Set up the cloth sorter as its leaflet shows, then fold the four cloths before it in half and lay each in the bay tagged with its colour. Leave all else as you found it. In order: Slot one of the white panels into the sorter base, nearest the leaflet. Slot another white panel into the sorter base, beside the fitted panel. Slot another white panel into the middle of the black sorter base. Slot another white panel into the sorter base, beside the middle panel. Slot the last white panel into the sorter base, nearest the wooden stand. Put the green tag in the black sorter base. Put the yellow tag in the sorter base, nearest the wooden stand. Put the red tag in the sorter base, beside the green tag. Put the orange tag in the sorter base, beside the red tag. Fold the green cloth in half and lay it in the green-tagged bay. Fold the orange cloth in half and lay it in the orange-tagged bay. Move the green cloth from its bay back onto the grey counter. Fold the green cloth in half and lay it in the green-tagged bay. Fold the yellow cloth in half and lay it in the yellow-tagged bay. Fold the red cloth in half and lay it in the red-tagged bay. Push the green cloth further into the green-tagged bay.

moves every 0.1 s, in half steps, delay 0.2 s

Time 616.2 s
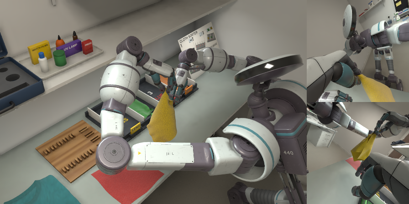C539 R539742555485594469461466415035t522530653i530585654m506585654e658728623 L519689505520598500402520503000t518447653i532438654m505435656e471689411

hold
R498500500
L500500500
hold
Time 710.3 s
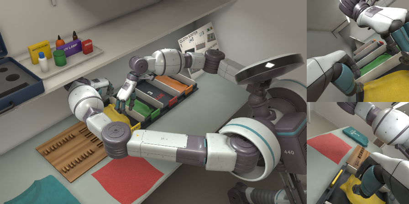C539 R472749541501600500434500425025t522535653i530580655m506580654e591707602 L439749570516595526437530428025t521464653i530419654m506419654e470708447

L500500500
hold
L500504500t500498500i500502500m500503500
L500508500t500496500i500503500m500505500
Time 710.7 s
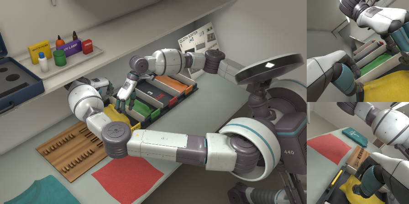C539 R472749541500600500434500425025t522535653i530580655m506580654e591708602 L439749570516595525437530428025t521464653i530419654m506419654e470707447

L498514502i500503500
L498518504t500496500i500504500m500505500e500506508
L498524504502500498500t500497500m500505500e500506506
L496528502t500497500i500504500m500505500
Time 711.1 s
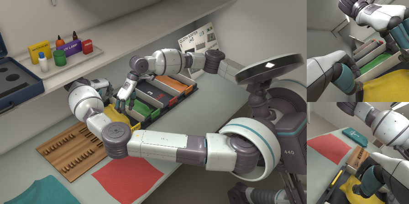C539 R472749541500600500434500425025t522535653i530580655m506580654e591708602 L439751570516595525437530428017t522461653i530422654m506424654e470708447

L496532502502500498500t500497500i500504500m500505500
L496532504t500496500i500504500m500505500
L496534504502500498500i500504500m500505500
L496534504t500496500i500504500m500505500
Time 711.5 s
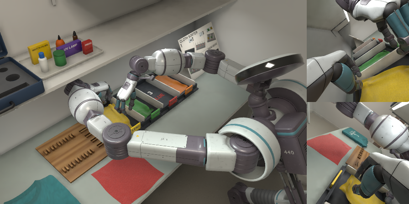C539 R472749541500600500434500425025t522535653i530580655m506580654e591708602 L438757571517595527437532429008t522457653i530427654m506430655e471711449

L498532504t500496500i500504500
L500530506502500500500i500504500
L502532508t500496500i500504500e502512510
L504532510502500498500t499498500i500502500
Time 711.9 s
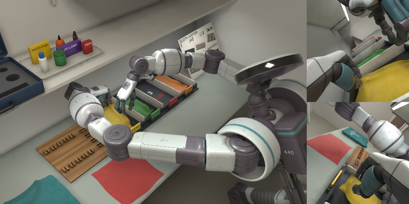C539 R471749541500600500434500425025t522535653i530580655m506580654e591708602 L438764572518594527438533429000t522453653i530432654m506435655e471715450

L506528512t500495498i500503499m500502499
L510528514t501486495i499509496m500505497
L512524516t503478491i499515494m500508496
L512520514t502485495i499510496m500504498
